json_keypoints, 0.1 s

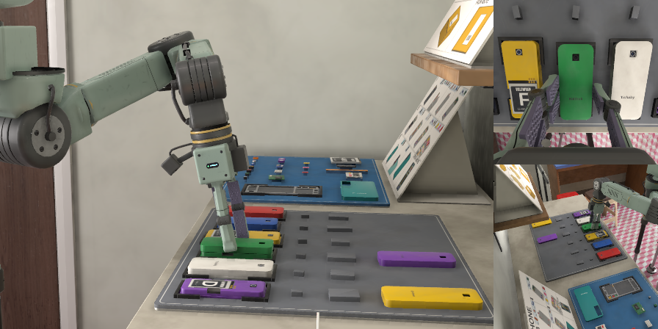R 566 -112 42, 19 -2 -98, -14 -99 0, 47. Base. Camera 551 -1239 369, 3 98 -19, 100 -3 1
{"arm": {"points": [543.0, -109.1, 160.0, 570.3, -78.6, 42.3, 561.1, -145.3, 42.1]}, "base": [0.0, 0.0, 0.000]}

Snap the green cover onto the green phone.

{"arm": {"points": [543.0, -109.1, 156.0, 569.9, -81.5, 38.3, 561.5, -142.4, 38.1]}, "base": [0.1, -0.2, 0.000]}
